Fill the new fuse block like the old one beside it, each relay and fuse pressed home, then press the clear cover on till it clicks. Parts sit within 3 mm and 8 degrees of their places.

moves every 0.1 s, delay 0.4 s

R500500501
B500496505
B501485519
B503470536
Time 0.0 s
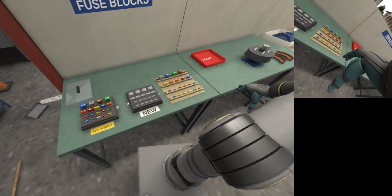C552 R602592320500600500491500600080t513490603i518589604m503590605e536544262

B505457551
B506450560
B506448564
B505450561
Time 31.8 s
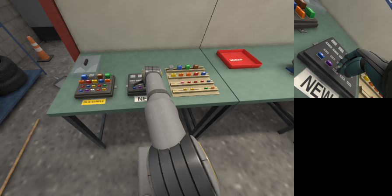C552 R497612362497599512492488599001t513533604i520546605m505547605e512552255

hold
R501508500t502518493i498491497m500491496
R501511499t504530484i496485493m499485492
R501515499t506537476i495481490m499481489
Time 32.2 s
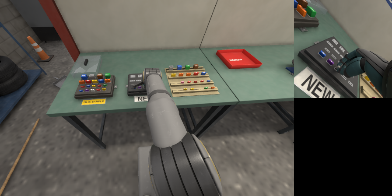C552 R497614362497599512491488599000t513533604i520546605m505546605e512551256

R501517499t506536475i496480489m498481488
Rt507536475
R501513500i496480490
R501512500
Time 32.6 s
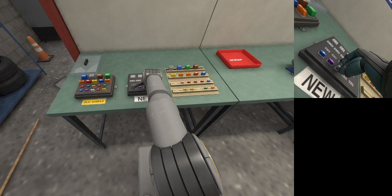C552 R497614362497599513491487599000t513535603i518547605m506546605e513551256

hold
hold
R501506500t503520490i498489496m499489495
R501501500t500499500i500499500m500499500
R501500500i500501500m500501500
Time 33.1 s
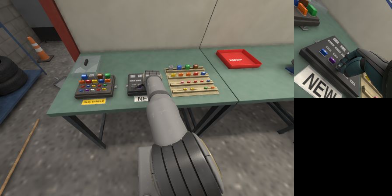C551 R497615362497599513491487599000t513536603i520547605m505547604e513551257

R501499500t500499500i500501500m501501500
R501494500t500499500i500502500m500502500
R502487501t500498500i500502500m500502500
R509480503t500497499i499504499m500503499
R518476505i500502499m500502499
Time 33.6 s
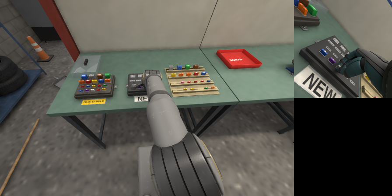C552 R497615361497599512491488599003t513533603i520549606m505549605e513551255

R535480509t500496501i500501500m500501500
R550486513t500496502m500501501
R560493516499501500500e521492515
R564497517t500498501
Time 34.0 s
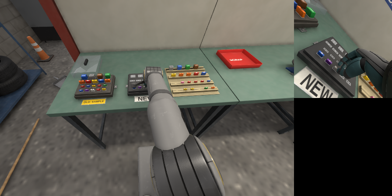C552 R498611362497599512491488599007t513531603i520552605m505551605e513551255

R565500517500501499500
R566501516t500499500
R566501517
R565500517i500501500
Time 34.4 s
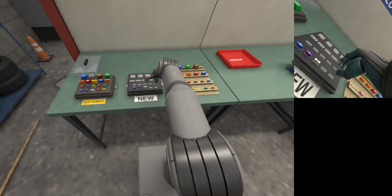C552 R514606366497599511491489599012t513527604i520552605m505552605e519549257

R565501517499501499500
R564503516
R562511516
R556519514
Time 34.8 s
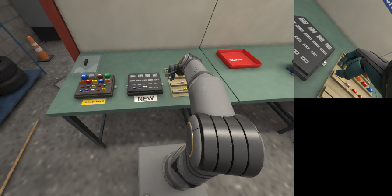C552 R536606371498599511491489599013t513526605i520552605m505553605e528547264

R542528511
R526531506
R512528503
R504522501
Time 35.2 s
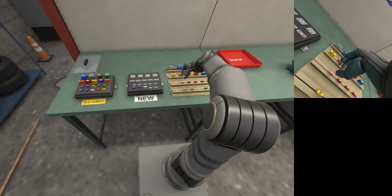C552 R557608377498599510492490599014t513526605i520553605m505553605e538547272

R501514500
hold
hold
hold
